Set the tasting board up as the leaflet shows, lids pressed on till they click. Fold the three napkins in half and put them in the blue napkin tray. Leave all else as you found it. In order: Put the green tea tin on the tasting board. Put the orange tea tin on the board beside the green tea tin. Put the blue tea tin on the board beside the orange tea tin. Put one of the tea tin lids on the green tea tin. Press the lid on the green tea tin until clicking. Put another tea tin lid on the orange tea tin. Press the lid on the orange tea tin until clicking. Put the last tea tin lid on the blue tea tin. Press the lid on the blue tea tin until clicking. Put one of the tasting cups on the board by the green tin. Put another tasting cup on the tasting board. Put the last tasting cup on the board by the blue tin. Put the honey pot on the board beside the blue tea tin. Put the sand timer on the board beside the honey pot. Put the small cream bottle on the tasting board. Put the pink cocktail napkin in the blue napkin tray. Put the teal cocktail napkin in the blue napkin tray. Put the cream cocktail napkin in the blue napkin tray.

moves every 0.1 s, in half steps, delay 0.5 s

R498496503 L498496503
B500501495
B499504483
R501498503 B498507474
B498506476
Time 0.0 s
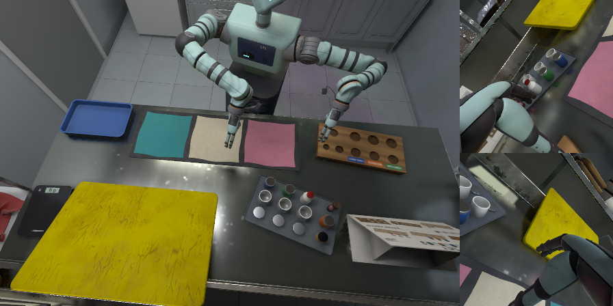C564 R511716373500600500461500408081t513490603i518589604m503590605e466661445 L609717380500600500539500592080t513510603i518411604m503410605e673694448

hold
L499496504 B500501497
B500501499
B500501496
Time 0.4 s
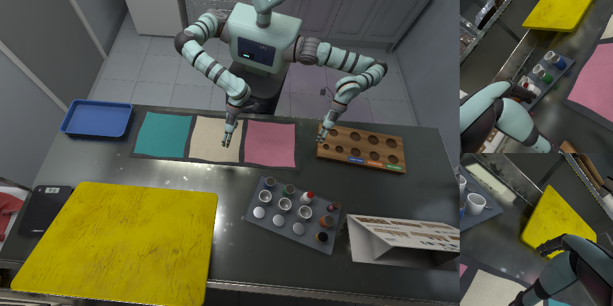C564 R507716374500600500457500410081t513490603i518589604m503590605e465661449 L605717377500600500543500590080t513510603i518411604m503410605e672694442

B500501495
B499502493
B499502492
B499502490
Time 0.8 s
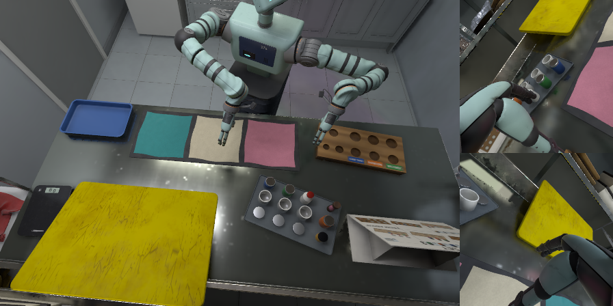C564 R505716375500600500455500411081t513490603i518589604m503590605e464661451 L603717376500600500545500589080t513510603i518411604m503410605e671694439

B499503489
B499503488
B499503487
B499504486
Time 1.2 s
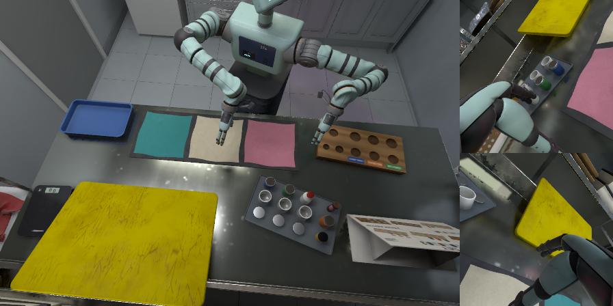C564 R503716376500600500453500412081t513490603i518589604m503590605e464661453 L601717375500600500547500588080t513510603i518411604m503410605e670694437

B499504485
B499504484
B499504484
B499504483
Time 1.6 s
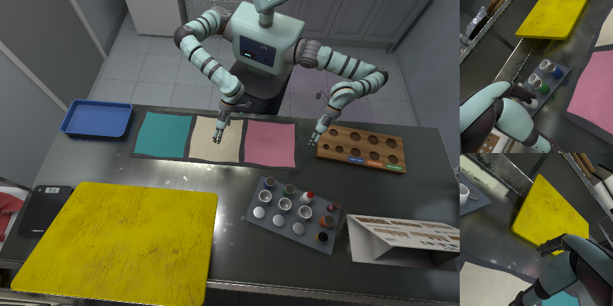C564 R500716378500600500450500413081t513490603i518589604m503590605e463661456 L598717373500600500550500587080t513510603i518411604m503410605e669694432

B499504483
B499504483
B499505483
B499505482
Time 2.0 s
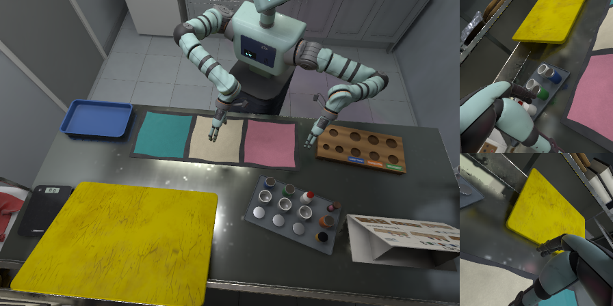C564 R495716380500600500446500416081t513490603i518589604m503590605e463661460 L593717371500600500554500584080t513510603i518411604m503410605e667694426

B499504482
B499504483
B499504484
B499504485
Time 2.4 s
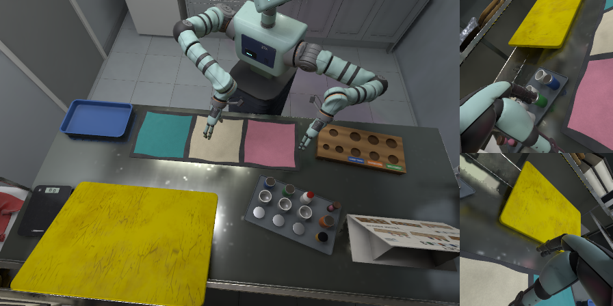C564 R491716383500600500442500419081t513490603i518589604m503590605e462661464 L588717368500600500558500581080t513510603i518411604m503410605e665694420

B499504485
B499504485
B499503486
B499503488
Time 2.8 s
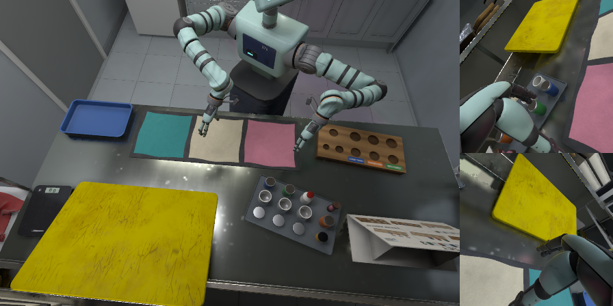C564 R486716386500600500438500422081t513490603i518589604m503590605e462661469 L582717366500600500563500578080t513510603i518411604m503410605e662694414

B499503489
B499503490
B499502491
B499502493
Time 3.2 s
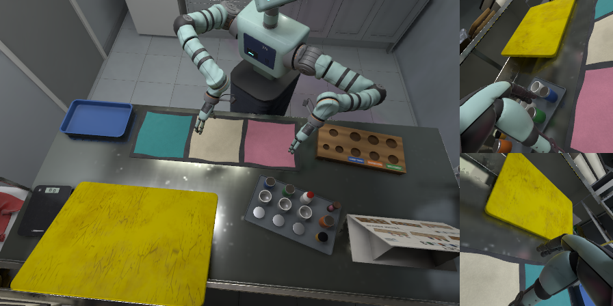C564 R482716389500600500434500425081t513490603i518589604m503590605e462661472 L578718364500600501566500575080t513510603i518411604m503410605e659694409

B500502494
B500501495
hold
B500500499
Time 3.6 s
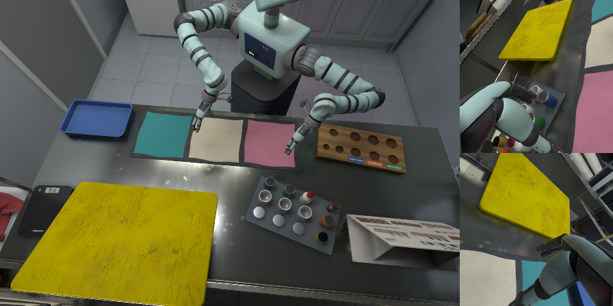C564 R480716391500600500432500427081t513490603i518589604m503590605e462661475 L574717364500600500568500573080t513510603i518411604m503410605e657694405

R499496504
hold
hold
hold
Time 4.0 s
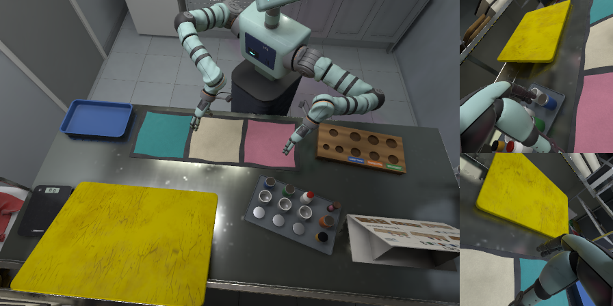C564 R479716392500600500431500428081t513490603i518589604m503590605e462661476 L573718363500600501569500572080t513510603i518411604m503410605e656694404

hold
hold
hold
hold
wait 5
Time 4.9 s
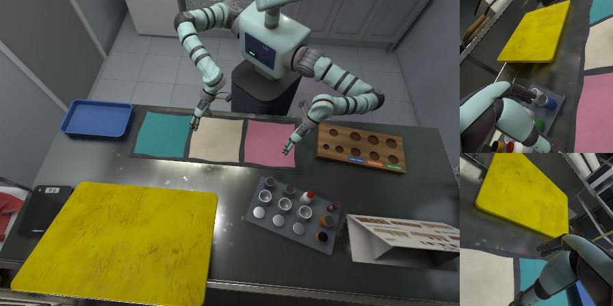C564 R479716392500600500431500428081t513490603i518589604m503590605e462661476 L573717363500600500569500572080t513510603i518411604m503410605e656694404

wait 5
L501498498500496500500t500497501i500503501m500503500
L500498493500490500500t500495501i500505501m500505500
L500500486500484500500m500505500
L501500481500480500500t500495500i500505500m500505500
L501500477498476499500t500495500i500505500m500505500
L502502472498472499500t500493501i500504501m500502500
L500502471497470501500t501473500i500517501m500510500
L501502469499468502500t499500500i500500499m500502500
L501502469500470500500t500506499i500496499
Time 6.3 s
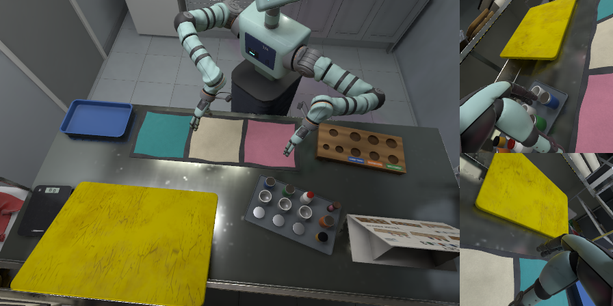C564 R479716392500600500431500428081t513490603i518589604m503590605e462661476 L573718360500600501563499578077t513505604i518416605m503415605e655691402

L501502469498470499500
L500502471498470499500t500506499
L500504471497470501500m500499500
L500504471497470501500
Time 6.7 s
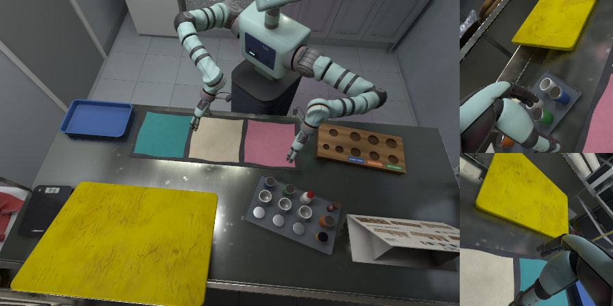C564 R479716392500600500431500428081t513490603i518589604m503590605e462661476 L573719354500600500544500590051t513489606i518428607m504423605e652684400

L502506472500470500500
L502510472500470500500
L500514471498470499500
L499518473498470499500
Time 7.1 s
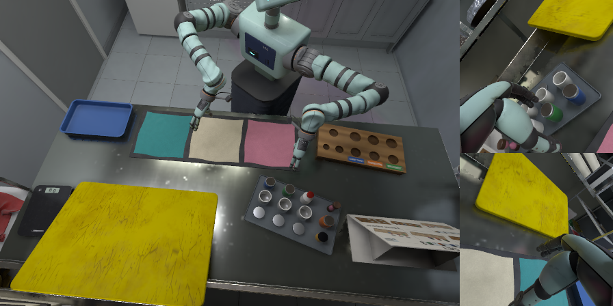C564 R479716392500600500431500428081t513490603i518589604m503590605e462661476 L573721346500600500522500597067t513500605i518421606m504421605e647675397

L501520474500470500500
L501520474499470502500
L502522475499470502500
L502522472500470500500
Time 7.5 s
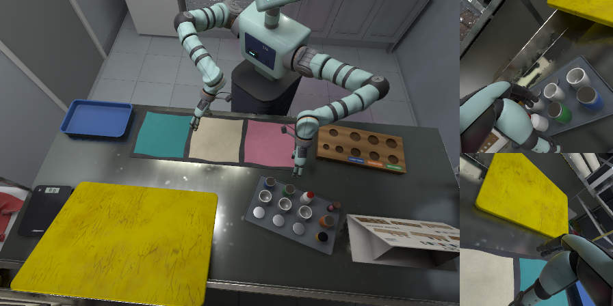C564 R479716392500600500431500428081t513490603i518589604m503590605e462661476 L573724339500600500499500600068t513501604i518421606m504420605e637662395

L501520474498470499500
L499516480498474499500
L500512486500480500500
L501506488499486502500e475510491
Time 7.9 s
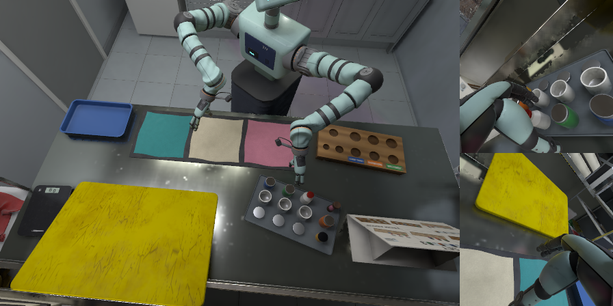C564 R479716392500600500431500428081t513490603i518589604m503590605e462661476 L573729332500600500476500597068t513501604i518421606m504420605e623653393

L502504494497490501500e487512491
L501500498
hold
L499496504
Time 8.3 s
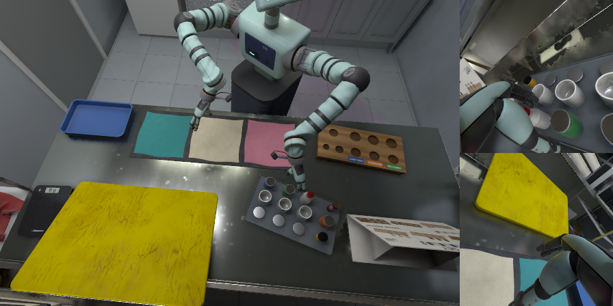C564 R478716392500600500431500428081t513490603i518589604m503590605e462661476 L573734326500600500456500590068t513501604i518421606m504420605e611652390

hold
hold
hold
L502494504
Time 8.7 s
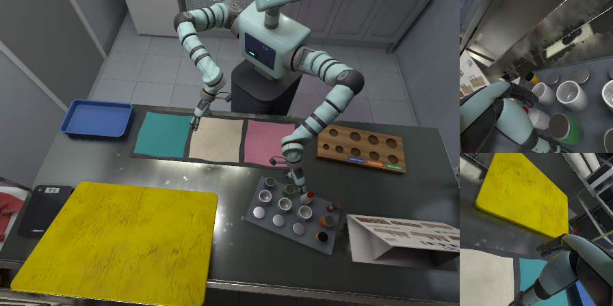C564 R479716392500600500431500428081t513490603i518589604m503590605e462660476 L573736324500600500451500587068t513501604i518421606m504420605e610653389

L503492507
hold
hold
hold
L501500503
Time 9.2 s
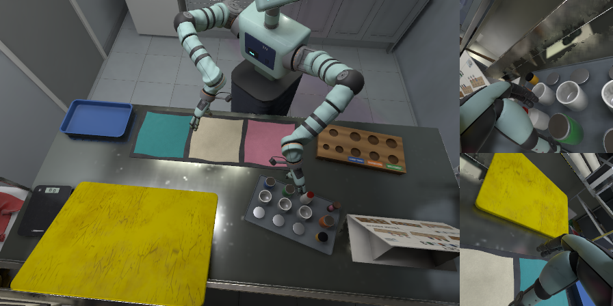C564 R479716392500600500431500428081t513490603i518589604m503590605e462661476 L573736324500600500451500587068t513501604i518421606m504420605e610653389

L501508503
L501516503
L501522503
L499528502
L498532503
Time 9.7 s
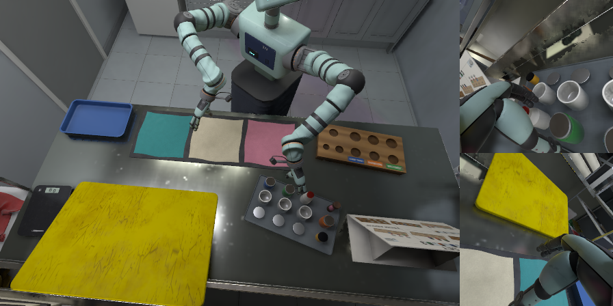C564 R479716392500600500431500428081t513490603i518589604m503590605e462660476 L573735325500600500451500587068t513501604i518421606m504420605e610653389

L498534503502500501500
L499534502
L502528501
L501520503
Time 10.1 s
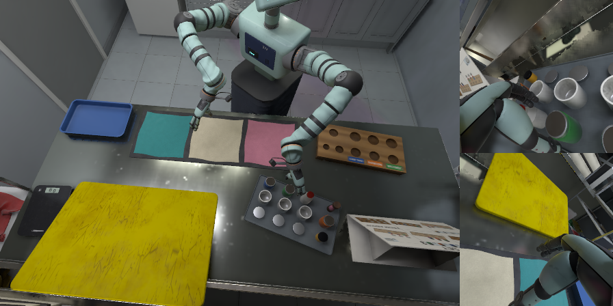C564 R479716392500600500431500428081t513490603i518589604m503590605e462660476 L573740325500600500451500587068t513501604i518421606m504420605e607655388

L499514504
L501508503
L501502503
hold
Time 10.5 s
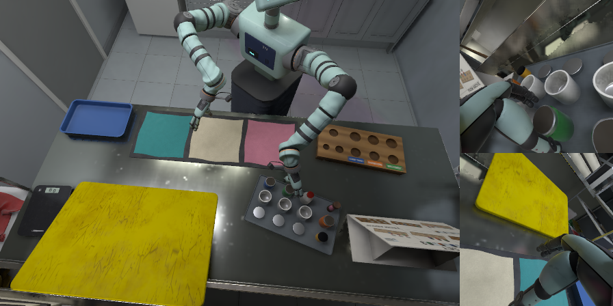C564 R479716392500600500431500428081t513490603i518589604m503590605e462660476 L573749324500600501451499587068t513501604i518421606m504420605e603658386

hold
Lt500497500i500502500m500503500
Lt500494500i500504500m500505500
Li500504500m500505500
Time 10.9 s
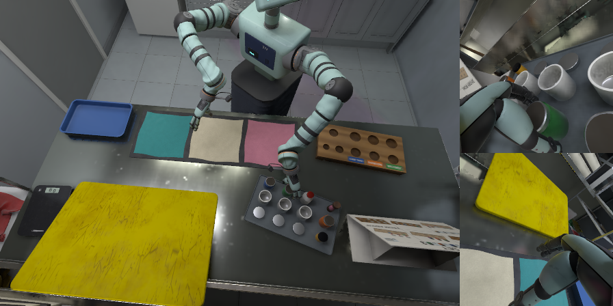C564 R479716392500600500431500428081t513490603i518589604m503590605e462660476 L573752324500600501451499587068t513501604i518421606m504420605e602659386

Lt500495500i500504500m500505500
Lt500495500i500504500m500505500
Lt500495500i500504500m500505500
Lt500495500i500504500m500505500
Lt500495500i500504500m500505500
Lt500495500i500504500m500505500
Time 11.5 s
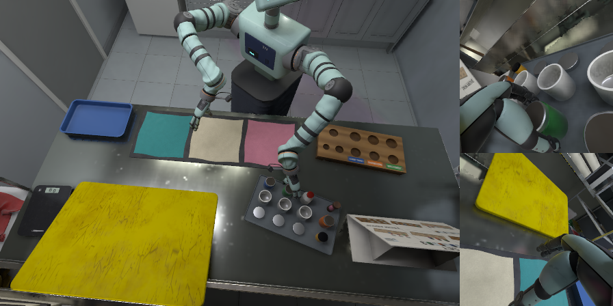C564 R479716392500600500431500428081t513490603i518589604m503590605e462660476 L573752324500600500451499587058t513496604i518424605m504425605e602659386

Lt500501500i500505500m500501500
Li500505500
Lt500497500i500501500m500501500
Lt501487499i500505499m500504499
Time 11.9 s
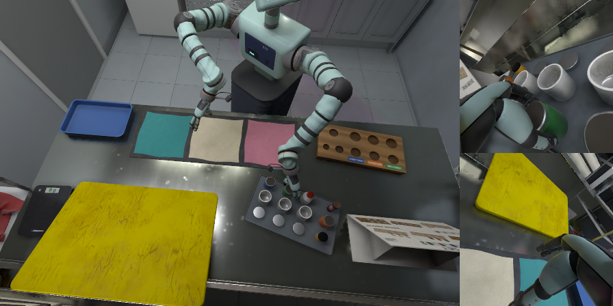C564 R479716392500600500431500428081t513490603i518589604m503590605e462660476 L573752324500600500451499587047t513490604i518429605m504431605e602659386

Lt501479497i500509499m500507499
Lt501478496i500512498m500508498
Lt501479496i499514498m500509498
hold
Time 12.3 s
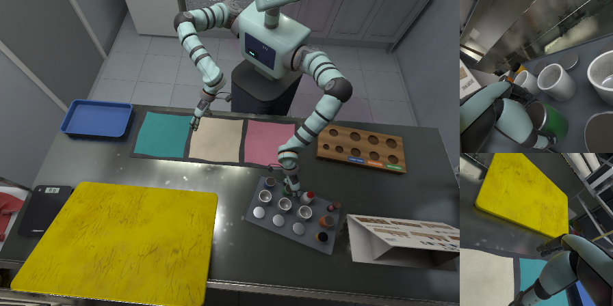C564 R479716392500600500431500428081t513490603i518589604m503590605e462660476 L573752324500600500451499587045t513491604i518433606m504433605e602659386

hold
L501482503
L501466503
L499450504498500499500
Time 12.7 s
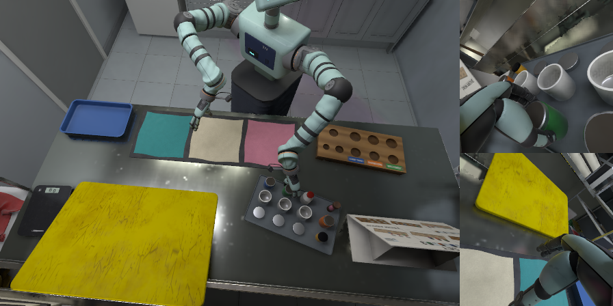C564 R479716392500600500431500428081t513490603i518589604m503590605e462660476 L573752324500600500451499587041t513487604i518433605m503433605e602659386

L503438507e527482511
L514434514
L528440523
L545458537
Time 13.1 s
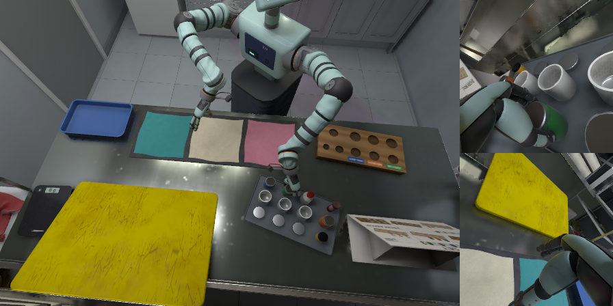C564 R479716392500600500431500428081t513490603i518589604m503590605e462660476 L573750324500600501451499587041t513488605i517434605m503434605e603658386

L560474550
L571484555e617546523
L576492556501498498500e641612522
L575498553501500498500e637670529
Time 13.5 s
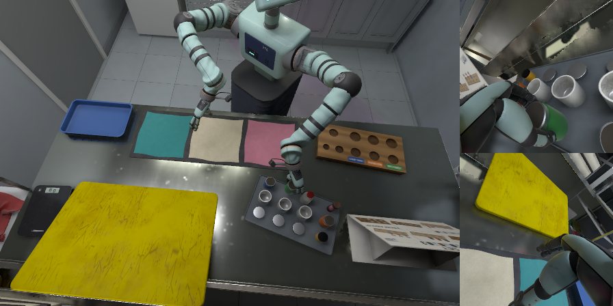C564 R478716392500600500431500428081t513490603i518589604m503590605e462660476 L575738326500600500451500587041t513488605i517434605m503434605e614653390

L578498545e598654544
L588498535
L590496527499498497500
L591494522
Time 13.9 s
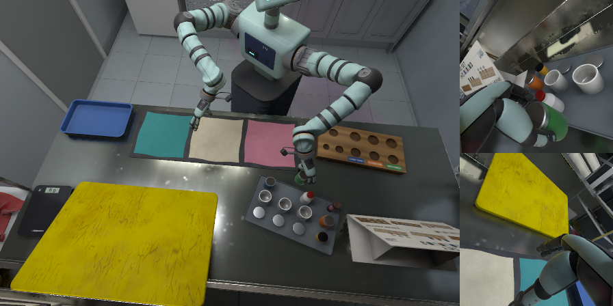C564 R479716392500600500431500428081t513490603i518589604m503590605e462661476 L588733336500600499451500587041t513488605i517434605m503434605e641667395

L594496522
L596498521
L595498520
L593498519
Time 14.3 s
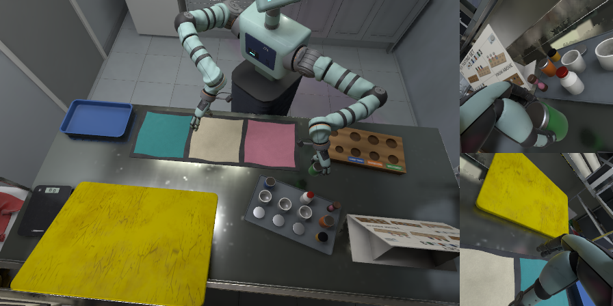C564 R479716392500600500431500428081t513490603i518589604m503590605e462661476 L606733344499600500452500588041t513488605i517434605m503434605e659695408

L592498521
L592498521
L590498520
L590496520e500530543
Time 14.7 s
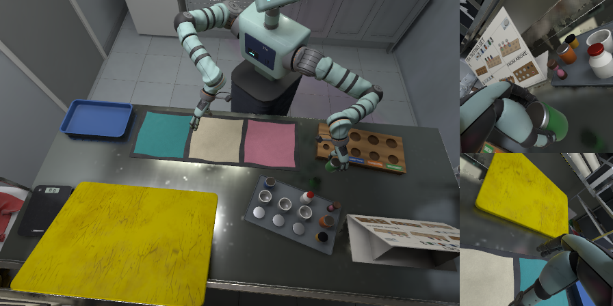C564 R479716392500600500431500428081t513490603i518589604m503590605e462661476 L626733348500600500451500587041t513488605i517434605m503434605e667707423

L590496520e497528537
L589498521
L589498521
L589496518
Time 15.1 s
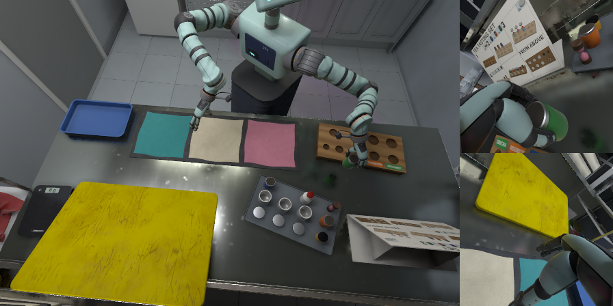C564 R479716392500600500431500428081t513490603i518589604m503590605e462661476 L646733352500600500451500587041t513488605i517434605m503434605e669715436

L589496518
L589498521
L589496521e498506503
L589496518
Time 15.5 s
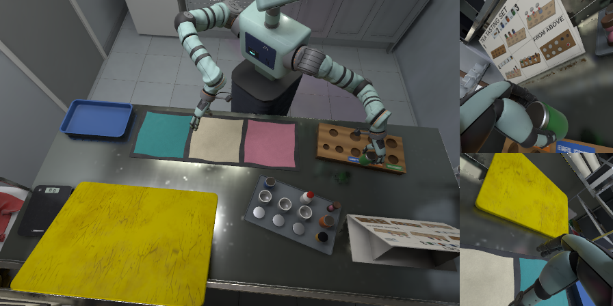C564 R479716392500600500431500428081t513490603i518589604m503590605e462661476 L666734356500600500451500587041t513488605i517434605m503434605e669720444

L586498519
L577506518
L565518515t500478495
L539532509
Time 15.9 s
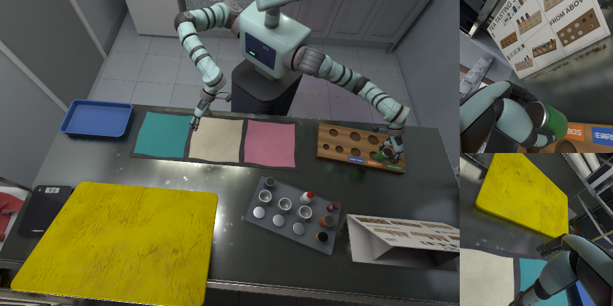C564 R479716392500600500431500428081t513490603i518589604m503590605e462661476 L686734360500600500451500587041t513488605i517434605m503434605e669721447

L514540504
L502536501
L499524502
L498510503
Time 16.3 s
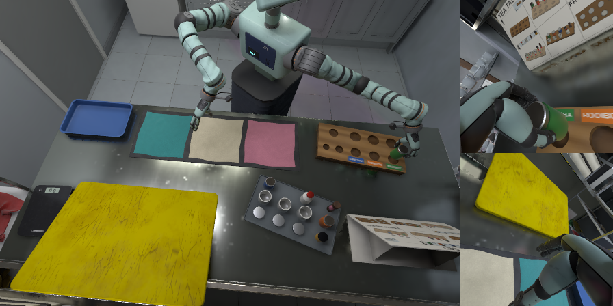C564 R479716392500600500431500428081t513490603i518589604m503590605e462661476 L704735363500600500451500587041t513488605i517434605m503434605e669720447

hold
L501496503
hold
L499496502
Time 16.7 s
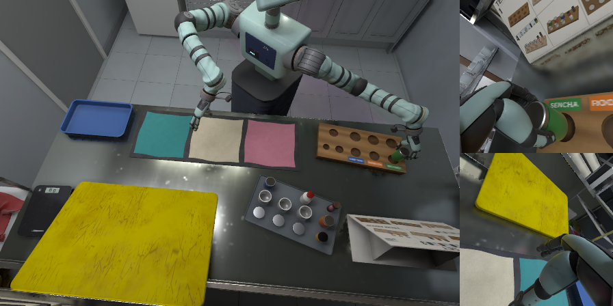C564 R479716392500600500431500428081t513490603i518589604m503590605e462661476 L708744364500600500451500587041t512488604i517434605m503434605e667724447

L500500500
L501504498
L501506498501500503500
L499506502t502479496
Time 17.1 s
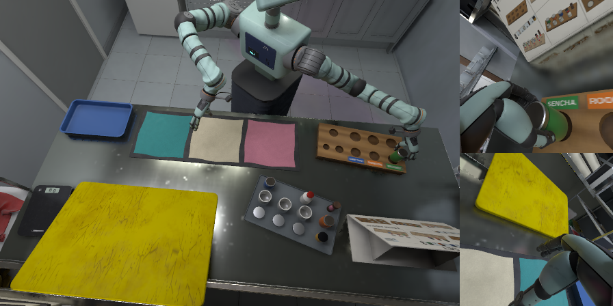C564 R479716392500600500431500428081t513490603i518589604m503590605e462661476 L708745364501600500451501587041t512488604i517434605m503434605e667725447

L501506503500500500500
L501506503
L499506504
L499506504
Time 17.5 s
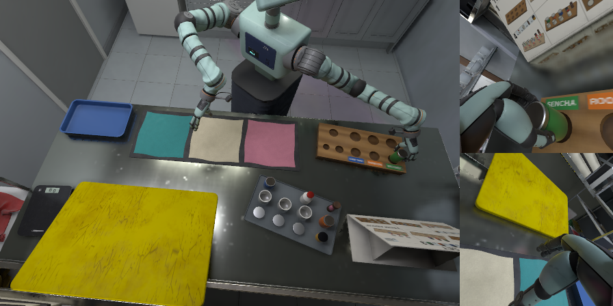C564 R479716392500600500431500428081t513490603i518589604m503590605e462661476 L708747363500600500451500587041t512488604i517434605m503434605e667725446

L499504502
L499504502
L501506503
L501506503
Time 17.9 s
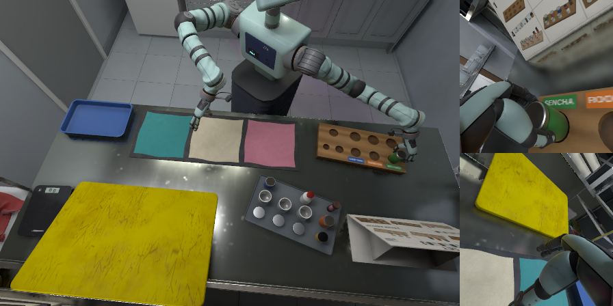C564 R479716392500600500431500428081t513490603i518589604m503590605e462661476 L708749363500600500451500587041t512488604i517434605m503434605e666726447

L501504503
L499504504
hold
L502496501
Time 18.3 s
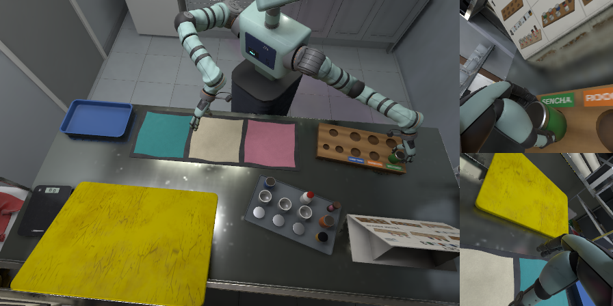C564 R479716392500600500431500428081t513490603i518589604m503590605e462661476 L708751363500600500451500587041t512488604i517434605m503434605e666727447

L502496501
hold
hold
hold
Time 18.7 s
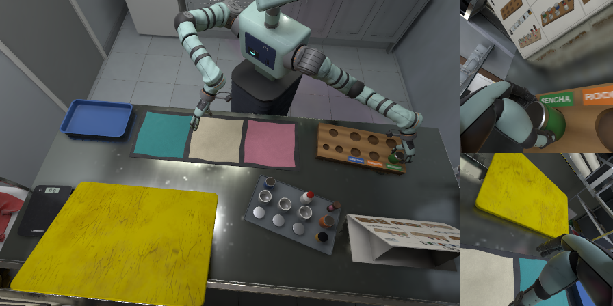C564 R478716392500600500431500428081t513490603i518589604m503590605e462661476 L708751363500600500451500587041t512488604i517434605m503434605e665727447

hold
L499498504t501483497i500511498m501507499
Lt500493500i500504500m500503500
Lt500501500i500499500m500499500
Lt500501500
Lt500502500i500498500m500498500
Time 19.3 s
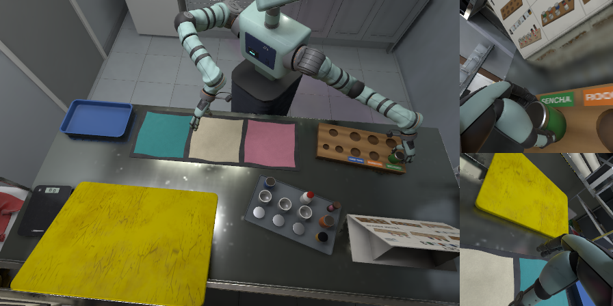C564 R479716392500600500431500428081t513490603i518589604m503590605e462661476 L708751363500600500451500587041t513488604i517434605m503434605e666727446

Lt500502500i500498500m500498500
Lt500505500i500495500m500495500
L499496502t500509500i500491500m500490500
Lt500510500i500491500m500491500
hold
Lt500503500
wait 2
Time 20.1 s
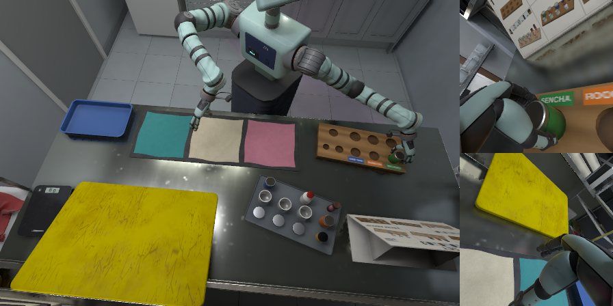C564 R479716392500600500431500428081t513490603i518589604m503590605e462661476 L708752363500600500451500587052t513493605i518428606m503428606e666727447

hold
L501482503
L501464503
L498446503
L496434502
L483432496
